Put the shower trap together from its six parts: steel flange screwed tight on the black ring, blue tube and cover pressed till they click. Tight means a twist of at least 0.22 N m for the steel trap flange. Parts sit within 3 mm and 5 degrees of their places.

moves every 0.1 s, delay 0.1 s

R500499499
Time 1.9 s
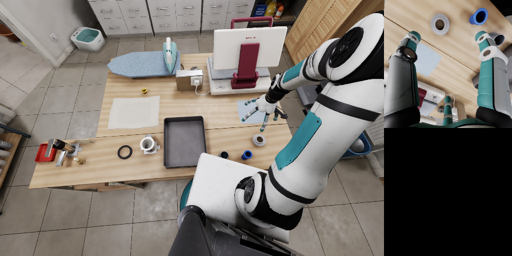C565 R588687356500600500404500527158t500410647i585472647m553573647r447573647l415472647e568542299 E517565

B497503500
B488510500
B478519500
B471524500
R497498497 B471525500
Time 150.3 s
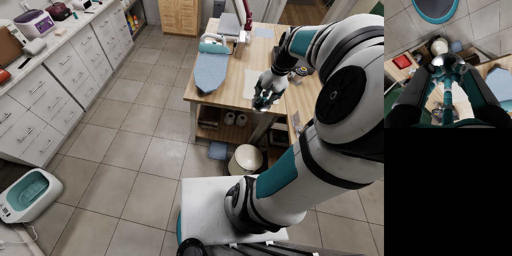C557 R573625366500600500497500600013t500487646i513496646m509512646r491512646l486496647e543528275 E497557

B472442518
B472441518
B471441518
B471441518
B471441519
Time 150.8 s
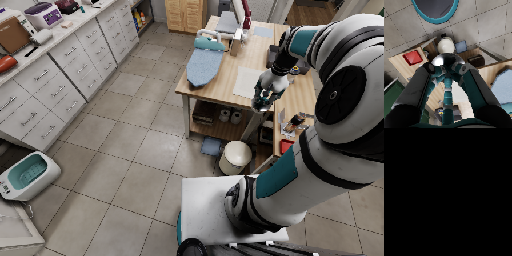C557 R573625366500600500497500600013t500487646i513496646m509512646r491512646l486496646e542528275 E497557

B471440519
B470440519
B470440519
B471440519
B471440518
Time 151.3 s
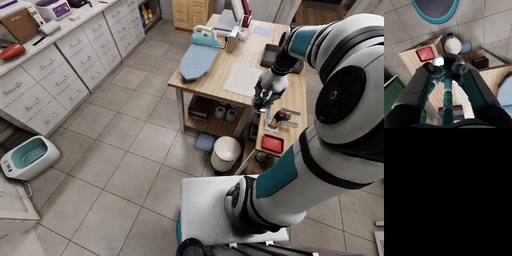C557 R573625366500600500497500600013t500487646i513496646m509512646r491512646l486496646e542528276 E497557

B471440518
B471441519
B471441519
B471442518
B472442518
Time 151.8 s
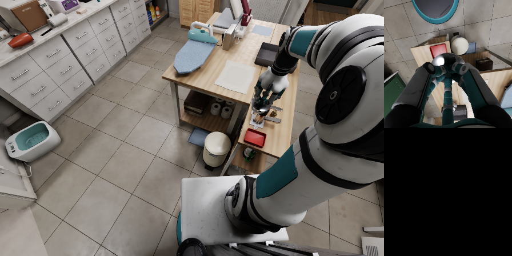C557 R573625366500600500497500600013t500487646i513496646m509512646r491512646l486496646e543528275 E497557

B472443518
B472444517
B473445517
B474446517
B474447517
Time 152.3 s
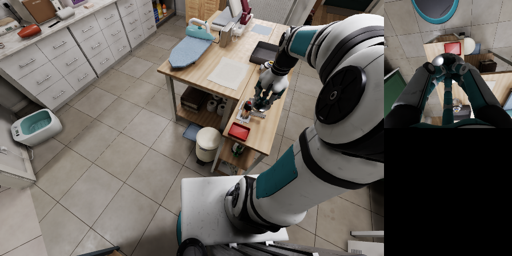C557 R573625366500600500497500600013t500487646i513496646m509512646r491512646l486496646e543528275 E497557

B474448516
Rt499510494r508486490l516505490 B475449516
B476451516
B476452515
B477453514
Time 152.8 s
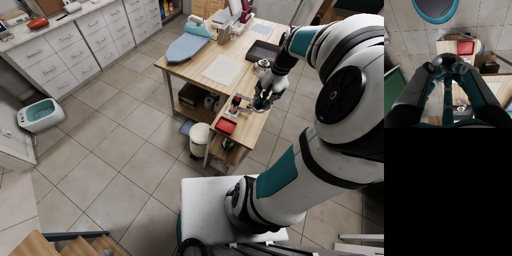C557 R573625366500600500497500600013t500487646i513495646m509512646r491512646l486496646e543528275 E497557

B478455514
B479457514
B479458513
B480460512
B481462512
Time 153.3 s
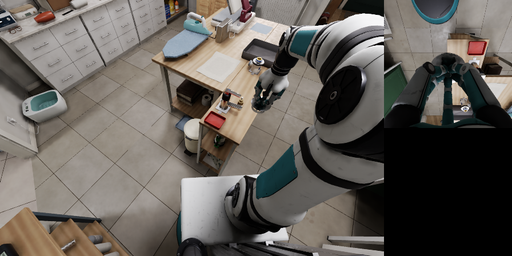C557 R573625366500600500497500600013t500487646i513495646m509512646r491512646l486496646e543528275 E497557

B482464512
B483466511
B484468510
B485470509
B486472509
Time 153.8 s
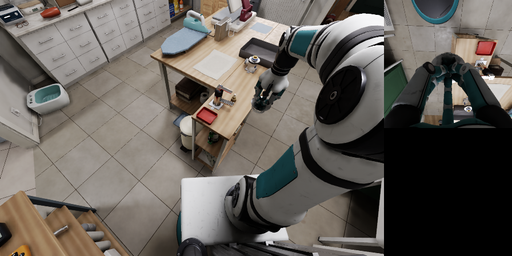C557 R573625366500600500497500600013t500487646i513495646m509512646r491512646l486496646e544528275 E497557

B487474508
B488476507
B489479507
B490481506
B491483505
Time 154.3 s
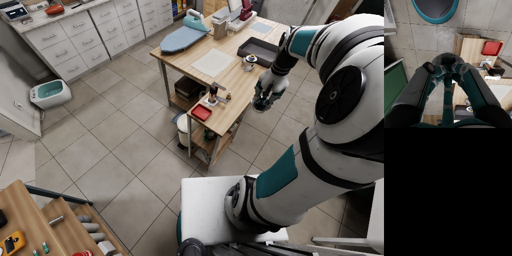C557 R573625366500600500497500600013t500487646i513495646m509512646r491512646l486496646e544528274 E497557

B493485505
B494488504
B495490503
B496492502
B497495502
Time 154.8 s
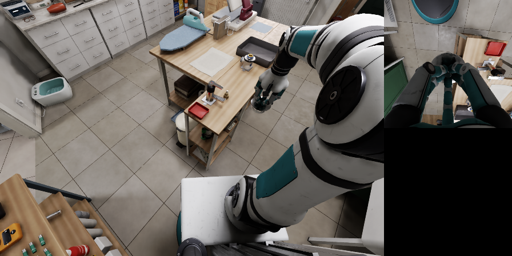C557 R573625366500600500497500600013t500487646i513495646m509512646r491512646l486496646e545528274 E497557

hold
B500499500
hold
hold
hold
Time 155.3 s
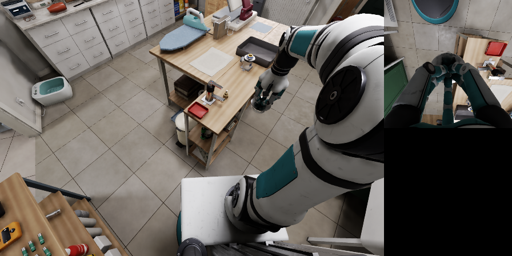C557 R573625366500600500497500600013t500487646i513495646m509512646r491512646l486496646e546528274 E497557

hold
B500499500
Rt499510494i485505491r508486491 B502497501
Rt499510494l515506490 B504493503
B506488505
B507483507
